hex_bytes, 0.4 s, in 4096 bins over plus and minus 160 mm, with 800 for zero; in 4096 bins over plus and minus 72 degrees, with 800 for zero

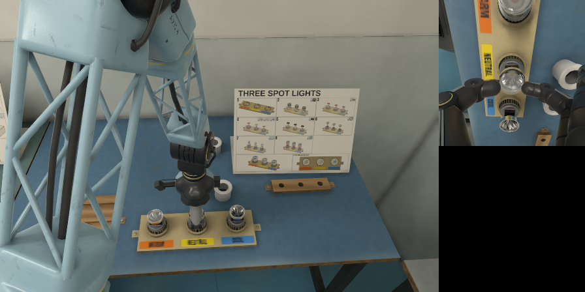R -49 782 485, 0 100 0, -7 0 100, 31, tips 0 -29 157, 30 111 168, 0 25 160, -30 100 174. Base. Camera 873, 2 72 69, 100 -2 0

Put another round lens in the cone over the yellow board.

800808852800800800E51800800800800800800800800800800800800800800800
